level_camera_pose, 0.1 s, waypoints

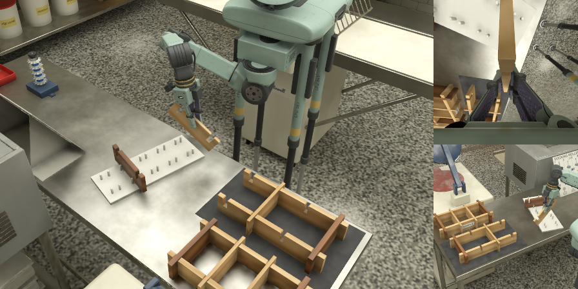R -67 890 1137, 16 98 -9, 47 0 88, 9. Base. Camera 1921, 1 66 75, 100 -1 0
R483722534516598491547500588009 B500500500

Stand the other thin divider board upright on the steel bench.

R489721528497600501526500597000
